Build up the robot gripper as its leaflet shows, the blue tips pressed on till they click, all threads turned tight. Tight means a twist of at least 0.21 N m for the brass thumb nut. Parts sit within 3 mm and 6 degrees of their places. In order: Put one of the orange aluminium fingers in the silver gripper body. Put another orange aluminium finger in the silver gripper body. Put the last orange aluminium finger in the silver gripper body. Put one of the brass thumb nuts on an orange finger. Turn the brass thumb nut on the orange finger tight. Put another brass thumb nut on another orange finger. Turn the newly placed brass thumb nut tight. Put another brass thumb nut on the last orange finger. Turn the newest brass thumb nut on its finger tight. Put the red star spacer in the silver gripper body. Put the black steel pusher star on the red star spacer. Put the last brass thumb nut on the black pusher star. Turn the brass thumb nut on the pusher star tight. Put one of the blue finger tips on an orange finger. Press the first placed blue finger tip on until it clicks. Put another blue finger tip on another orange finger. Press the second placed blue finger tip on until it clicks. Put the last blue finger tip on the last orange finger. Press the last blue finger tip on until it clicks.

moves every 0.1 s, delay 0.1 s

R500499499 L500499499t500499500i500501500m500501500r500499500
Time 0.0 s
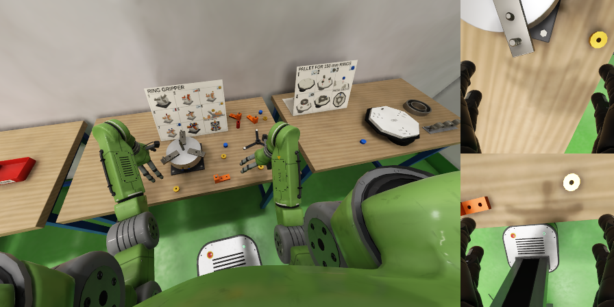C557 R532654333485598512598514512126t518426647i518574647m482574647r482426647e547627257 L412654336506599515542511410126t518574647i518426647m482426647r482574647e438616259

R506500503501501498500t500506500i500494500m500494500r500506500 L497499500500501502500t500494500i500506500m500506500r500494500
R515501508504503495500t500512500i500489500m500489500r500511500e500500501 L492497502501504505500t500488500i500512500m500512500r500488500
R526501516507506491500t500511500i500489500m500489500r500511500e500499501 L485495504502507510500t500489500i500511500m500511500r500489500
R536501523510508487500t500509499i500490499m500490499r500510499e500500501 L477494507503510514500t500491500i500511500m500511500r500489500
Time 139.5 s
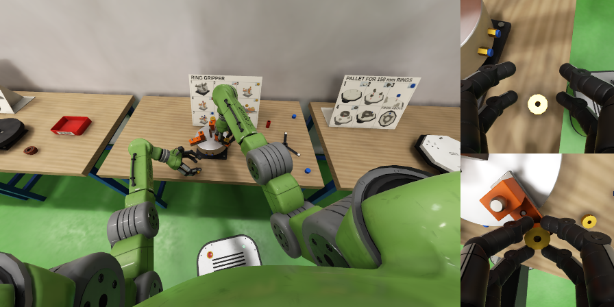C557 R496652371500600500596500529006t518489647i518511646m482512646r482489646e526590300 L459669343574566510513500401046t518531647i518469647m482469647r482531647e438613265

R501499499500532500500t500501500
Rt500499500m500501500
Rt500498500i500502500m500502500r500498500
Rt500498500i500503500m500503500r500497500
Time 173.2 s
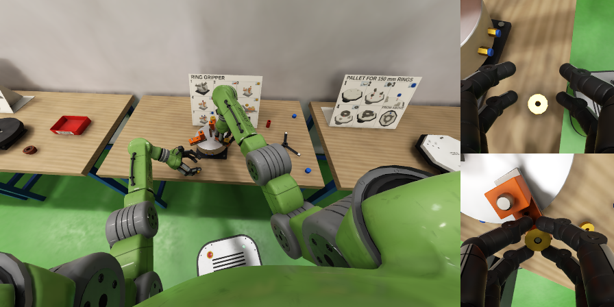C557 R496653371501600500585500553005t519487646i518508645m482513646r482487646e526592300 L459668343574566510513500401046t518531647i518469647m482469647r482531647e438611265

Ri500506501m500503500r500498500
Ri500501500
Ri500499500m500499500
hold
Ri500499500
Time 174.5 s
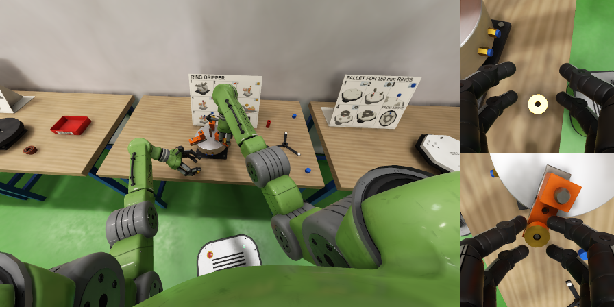C557 R496652371500600500512500599019t519482647i518518646m482518646r482482647e526595300 L459668343574566510513500401046t518531647i518469647m482469647r482531647e438611265

R501505499500481500500t500506500i500495500m500495500r500505500
R500502499500492500500t500504500i500495500m500495500r500505500
Rt499499500i500501500m500495500r500504500
Rt499511495i500485493m500486494r500515493
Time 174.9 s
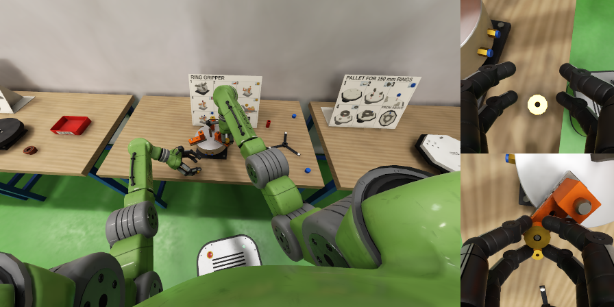C557 R496653371500600500488500599009t519488647i518513647m482513646r482487647e526598300 L458668343574566510513500401046t518531647i518469647m482469647r482531647e438611266

Rt500521489i500471484m500474485r500527484e497515505
Rt500524487i500468481m500473483r500528482e497515505
Rt499518490i500472484m500479487r500522487e497515505
Rt498514493i500475486m500482489r500521488
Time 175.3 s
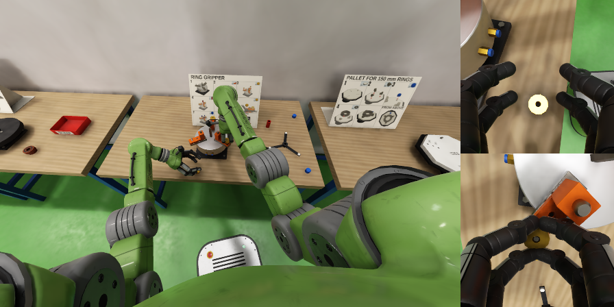C557 R496653371500600500488500599000t520496643i518508645m482502642r482496643e526598300 L459668343574566510513499401046t518531647i518469647m482469647r482531647e438611265

R500498498500511500500t498511495i500478489m500485492r500518491
R500498498500532500500t498510495i500480490m500487493r500516492
R500499498500547500500t498509496i500482492m500489495r500512494
R499499498500552500500t498507497i500486494m500492496r500508496
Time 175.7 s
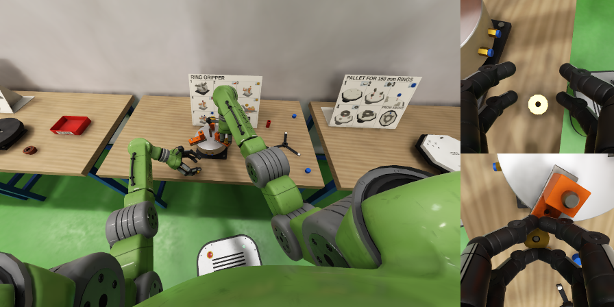C557 R496653371500600500508500600000t520495644i518508645m482503643r482498643e526596300 L459668343574566510513500401046t518531647i518469647m482469647r482531647e438611265

R499499498500552500500t498505498i500489495m500494497r500505498
R499499499500553500500t498504499i500492497m500495498r500501500
R499499499500542500500t498504498i500493497m500494498r500498501
R499500499500522499500t498503499i500495498m500493498r500494503
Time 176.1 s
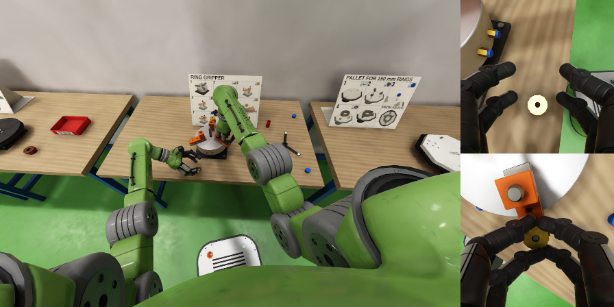C557 R496653371500600500574500567000t520492646i518508646m482511646r482502641e526591300 L458668343574566510513500401046t518531647i518469647m482469647r482531647e438611265

Rt499502499i500498499m500492498r500492505
Ri500501500m500492498r500490506e499523502
R498499499500502500500t499502499m500493498r500489506
Ri500502500m500493498
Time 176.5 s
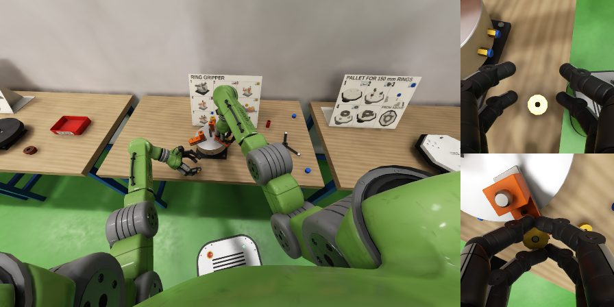C557 R496653371500600500585500553000t520491646i518505645m482514648r482505640e526591300 L458668343574566510513500401046t518531647i518469647m482469647r482531647e438611265

Rt499501500m500494498r500488506
R499499499500499499500t499500500i500503500r500487506e498503503
R499499499500494499500t499497500i500507501m500498498r500483507
R499499499499490500500t499493500i500511501m500502499r500479507
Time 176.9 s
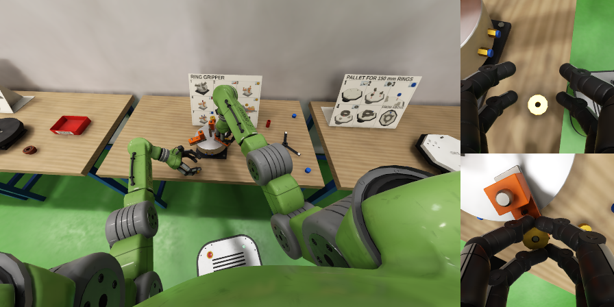C557 R496653371500600501584500555000t519491647i518506646m482515648r482504640e526591300 L458667343574566510513500401046t518531647i518469647m482469647r482531647e438611265

R499498499499488500500t499492500i500512501m500503499r500478507
R498497499500490500500t499492500i500513501m500503499r500475507
Rt499496500i500506501r500474507
Rt499497500i500502500r500474507
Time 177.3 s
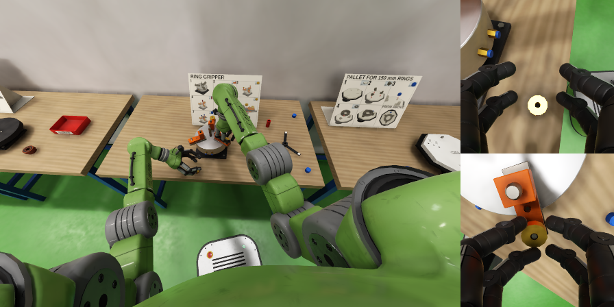C557 R496651371501600500574500567018t519482646i518517646m482517647r482496641e526591300 L458667343574566510513500401046t518531647i518469647m482469647r482531647e437611265

Rt500500501r500490502
Rt500501500i500499500r500503500
R502494498t500502500r500508499 Le499494503
R503484498e500494502
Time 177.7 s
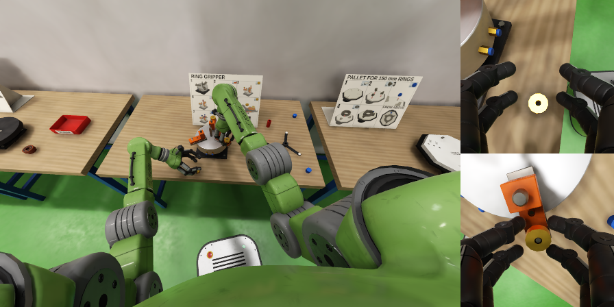C557 R496652371501600500574500568021t518481647i518518646m482518646r482477648e526592300 L459667343574566510513499401046t518531647i518469647m482469647r482531647e438611265

R502477499
R501479499
R506485504502500501500t500494500i500506500m500506500r500495500
R516495512504501504500t500490500i500510500m500510500r500491500
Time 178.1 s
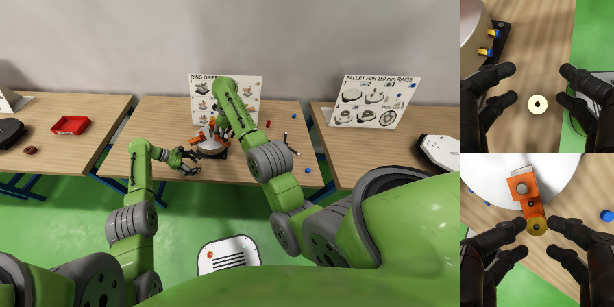C557 R496644372500600501574500568020t518482647i518518647m482518646r482481647e526589300 L459668343574566510513500401046t518531647i518469647m482469647r482531647e438611266

R528503521507501508500
R537506528510501510500
R542507530512502510500
R542508531513502511500
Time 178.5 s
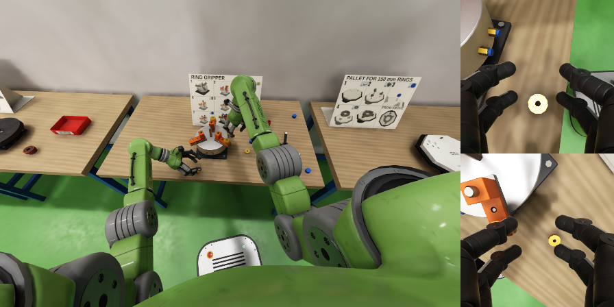C557 R508645382489599512575501566039t518472647i518528647m482528646r482473647e533593300 L459668343574566510513500401046t518531647i518469647m482469647r482531647e438611265

R541508532513502511500
R541507532513502510500
R540507532514502510500
R541508532514501510500
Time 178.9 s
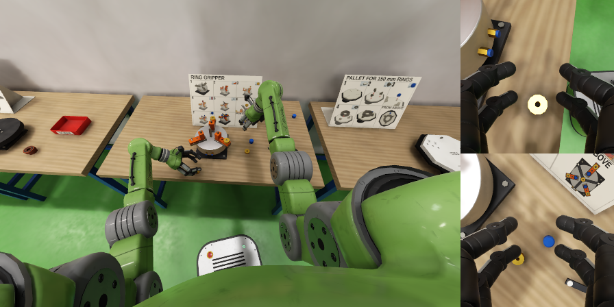C557 R525649397474592530577501564040t518472647i518528647m482528646r482472647e544599301 L458668343574566510513500401046t518531647i518469647m482469647r482531647e438611265

R541508532514502510500
R541507532514502510500
R541507532514502510500
R541507532514502510500
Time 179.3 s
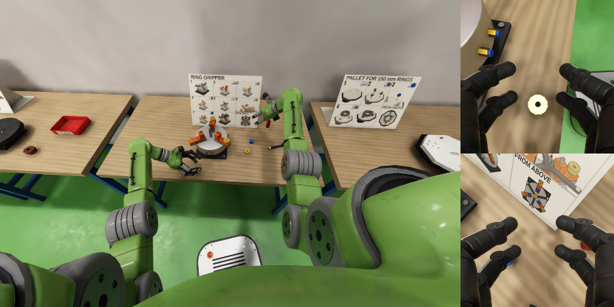C557 R542652412461580547578501563040t518472647i518528647m482528646r482472647e553604305 L458668343574566510513500401046t518531647i518469647m482469647r482531647e438611265

R538508530513502510500
R534510528512502509500
R526512521510502506500
R513515510
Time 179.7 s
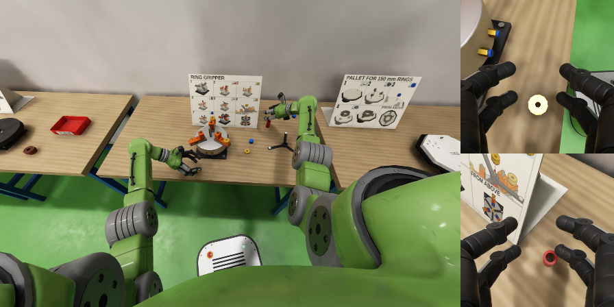C557 R556655424453566558579501562040t518472647i518528647m482528646r482472647e564604313 L458668343574566510513500401046t518531647i518469647m482469647r482531647e438611265

R503513502503501501500
hold
R499499498
R499499498
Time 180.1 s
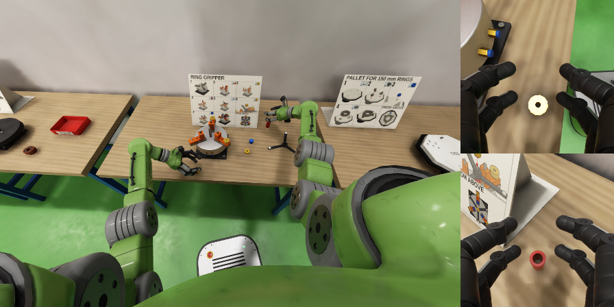C557 R560660427452561563579500561040t518472647i518528647m482528646r482472647e567606315 L458668343574566510513500401046t518531647i518469647m482469647r482531647e438611265

hold
hold
hold
R498498499
hold
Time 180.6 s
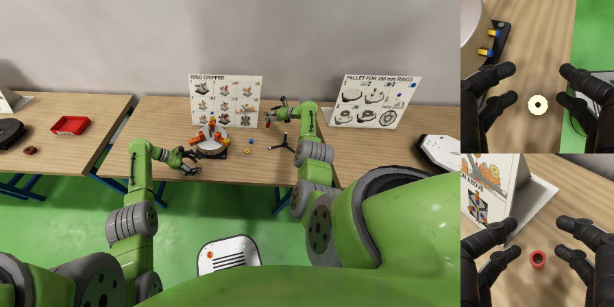C557 R560660427452561563580500561040t518472647i518528647m482528646r482472647e567606315 L458668343574566510513500401046t518531647i518469647m482469647r482531647e438611265

R498498498
hold
hold
Re501491504 L499508498
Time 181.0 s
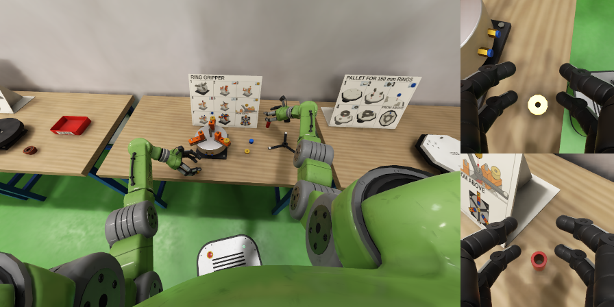C557 R559660427452561563580500561040t518472647i518528647m482528646r482472647e567606315 L458668343574566510513500401046t518531647i518469647m482469647r482531647e438611265

L498517497501501500500
L498519497
L498517498t500496500i500503500m500503500r500497500
L498514498t500490500i500509500m500508500r500491500
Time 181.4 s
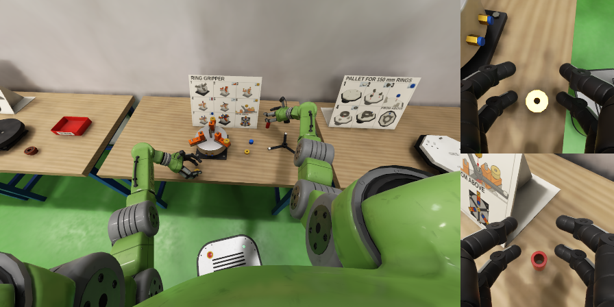C557 R559661427452561563580500561040t518472647i518528647m482528646r482472647e567605316 L458676342575566509512500401046t518531647i518469647m482469647r482531647e437614266

L499512499t500493500i500506500m500506500r500494500
L500507498t500490497i500514497m500514497r500486497
L500502498t500497500i500502500m500502500r500498500e499507501
Lt500497500i500504500m500504500r500496500e499506501
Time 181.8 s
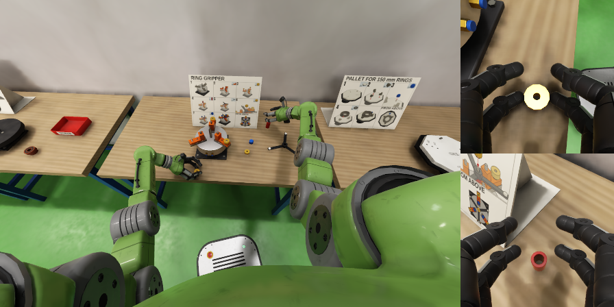C557 R559661427452561563580500561040t518472647i518528647m482528646r482472647e567605315 L458680342574566509512500401024t518520646i518480646m482479646r482521646e437616267

Lt500492497i500512496m500514495r500486495
Lt500480491i500529487m500530487r500470486
Lt500478489i500531483m500534482r500465482
Lt500490495i500515492m500529486r500471486
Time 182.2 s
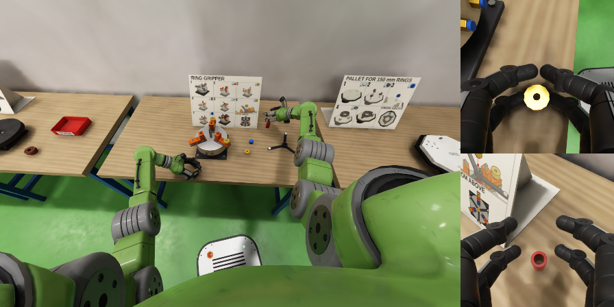C557 R559661427452561563580500561040t518472647i518528647m482528646r482472647e567605316 L458680342574566509512500401000t518507641i518496640m482480646r482519645e437617266

Lt500511505i500485507m500501501r500499501
Lt500512505i500484507
L500498499m500502501r500499501
L500490499m500504500r500497500
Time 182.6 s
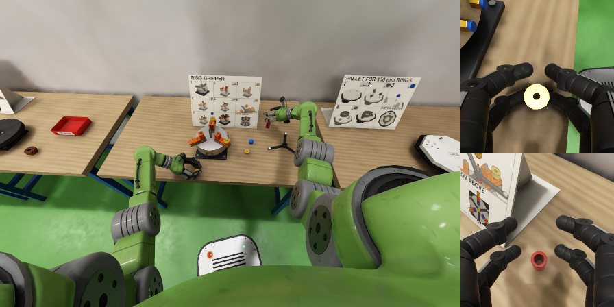C557 R559661427452561563580500561040t518472647i518528647m482528646r482472647e567605316 L458680342574566509512500401016t518517646i518485646m482479647r482521647e437617266

L500481499t500500501i500498500
L499479499m500505499r500496499
L499482499m500505499r500495499
L500489499m500506499
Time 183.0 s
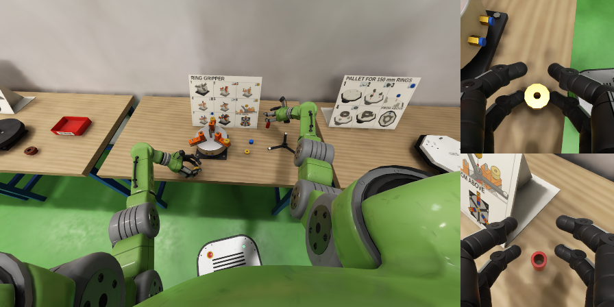C557 R559661427452561563580500561040t518472647i518528647m482528646r482472647e567605316 L458673342574566510513500401021t518518647i518481646m482479648r482521647e437614265

Lr500494499
hold
Lm500506498r500493499
L499499498r500493498
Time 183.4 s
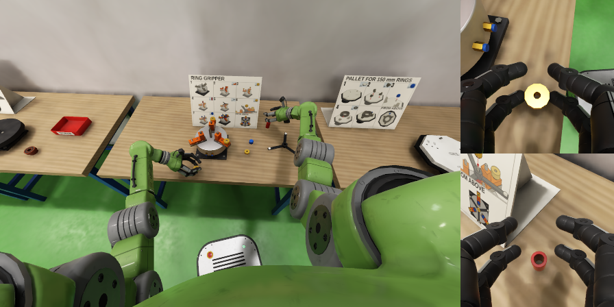C557 R559661427452561563580500561040t518472647i518528647m482528646r482472647e567605316 L458672342574566510512500401021t518518647i518481646m482479648r482521648e437613265

Lm500507497r500492497
hold
Lm500508497r500492497
hold
L501494499500498500500m500509497r500492497
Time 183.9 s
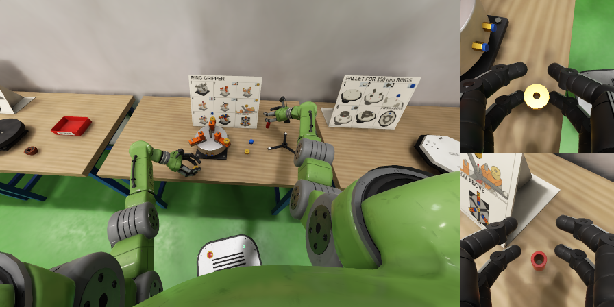C557 R559661427452561563580500561040t518472647i518528647m482528646r482472647e567605316 L458672342574566510512500401021t518518647i518481646m482479647r482520647e437613265

L504479497500494499500r500491497
L506465498500490499500
L506454504500487500500m500510496
L502453514500486500500r500490497
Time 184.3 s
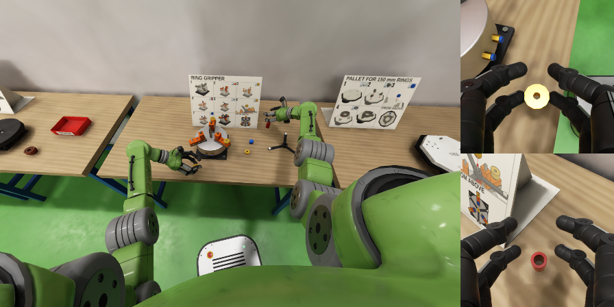C557 R559661427452561563579500561040t518472647i518528647m482528646r482472647e567605315 L459666342574566514519500402021t518518647i518481646m482480647r482520647e440611259

L495460529500488499500m500510497
L489469541500491499500m500511497
L485476548500493500500r500489497
L484481548500494500500
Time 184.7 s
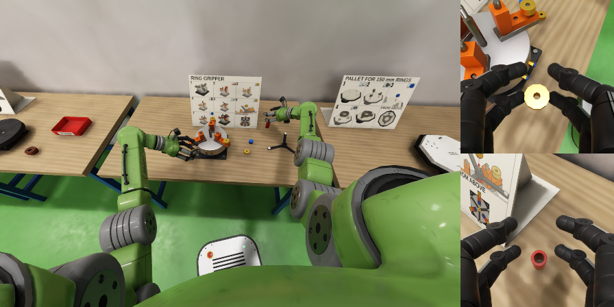C557 R559661428452561563580500561040t518472647i518528647m482528646r482472647e566605317 L458648352570566528537500407021t518518647i518481646m482480647r482520647e439605264

L485486543501494500500m500512497
L489494532501495500500r500488496
R500497497500500500500 L494507516m500512496
L497513504
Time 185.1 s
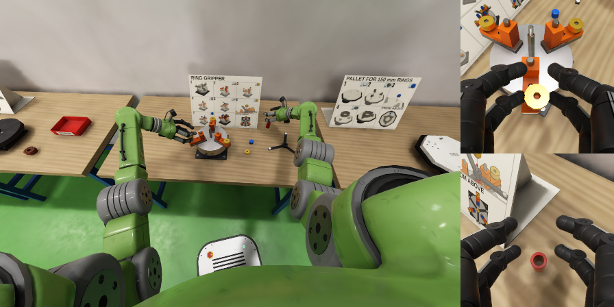C557 R559661427452562563580500561040t518472647i518528647m482528646r482472647e567605315 L453641371568566533544499410021t518518647i518481646m482480647r482520647e434600277

L499510499m500513496r500487496
hold
hold
Lm500513495r500486495
